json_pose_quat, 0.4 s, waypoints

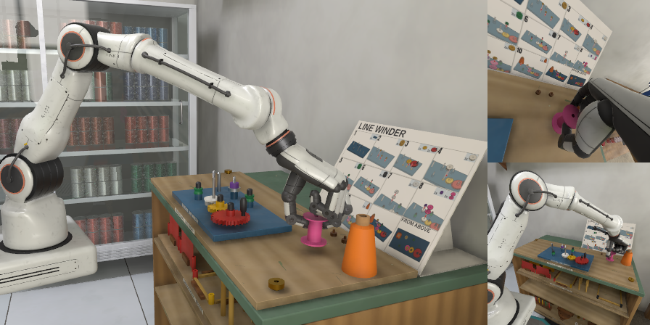R 534 -528 66, 0 0 -100, 76 -65 0, 11, tips 24 41 154, 26 86 157, 9 62 95, -14 57 85, -30 57 76. Base. Camera -91 -1173 389, 55 81 -20, 83 -56 2
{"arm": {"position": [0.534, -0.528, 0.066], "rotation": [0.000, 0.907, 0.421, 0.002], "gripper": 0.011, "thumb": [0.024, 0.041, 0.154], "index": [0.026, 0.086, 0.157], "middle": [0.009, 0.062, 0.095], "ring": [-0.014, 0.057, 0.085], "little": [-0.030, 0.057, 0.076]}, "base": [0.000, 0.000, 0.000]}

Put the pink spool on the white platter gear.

{"arm": {"position": [0.522, -0.461, 0.114], "rotation": [-0.001, 0.907, 0.421, 0.001], "gripper": 0.000, "thumb": [0.025, 0.047, 0.153], "index": [0.027, 0.080, 0.154], "middle": [0.009, 0.063, 0.090], "ring": [-0.015, 0.059, 0.081], "little": [-0.030, 0.059, 0.072]}}
